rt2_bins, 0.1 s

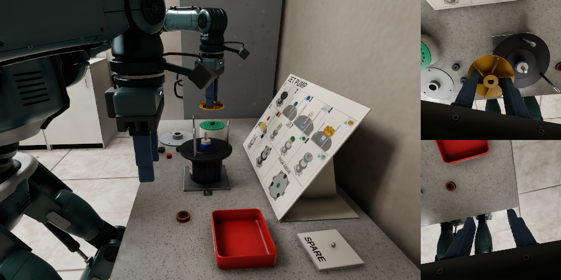R 392 -266 217, 0 1 -100, 1 -100 -1, 50. L 513 105 214, 0 0 -100, -31 -95 0, 36. Base. Camera 462 -614 404, 6 92 -40, 100 -6 0

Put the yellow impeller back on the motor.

0 128 128 128 128 128 128 139 124 113 128 128 128 128 193 128 128 128
